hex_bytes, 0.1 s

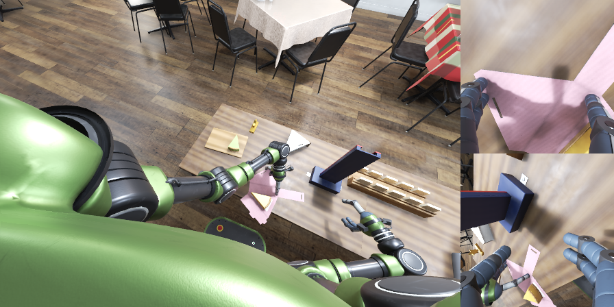R 513 780 123, -12 82 56, 17 57 -80, 71, tips 0 -45 145, 12 44 146, -12 44 146. L 234 900 307, -1 100 0, 20 0 -98, 126, tips 0 76 146, 12 -74 146, -12 -74 146. Base. Camera 1655, 0 88 47, 100 0 0

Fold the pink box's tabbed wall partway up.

7A47938638007DD7D36DF8008008008008008008008008007AB79E80080B8036EC000800800800800800800800800800800800800
